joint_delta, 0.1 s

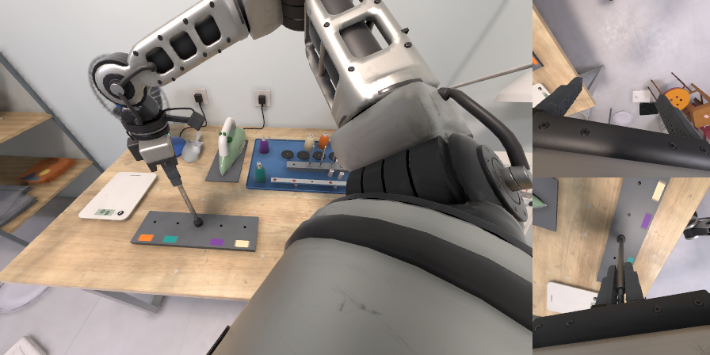R joints 125 32 -130 103 -63 67 168, 440 -156 227, 0 0 -100, -92 39 0, 11. L joints -18 128 29 93 126 -94 20, 400 367 396, 0 0 -100, 0 100 0, 110. Torso joints 445. Base. Head -51 45. Camera 91 -63 521, 44 -55 -71, -78 -63 0

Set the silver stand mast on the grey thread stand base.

R499501499499500502495489 L499501500500500500500500 B500500500
